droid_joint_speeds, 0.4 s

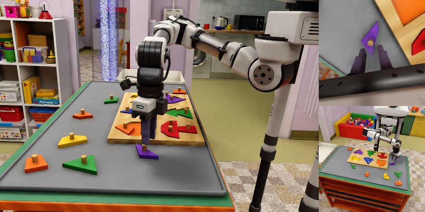R joints 44 105 -88 126 -76 83 105, 600 135 64, 0 0 -100, -40 -92 0, 28. Torso joints 547. Base. Camera 590 780 388, -2 -94 -34, -100 1 4

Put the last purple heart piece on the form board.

[-0.02, -0.07, -0.16, -0.03, -0.14, -0.08, -0.03, 0.75, 0.000, 0.000, 0.000, 0.000]
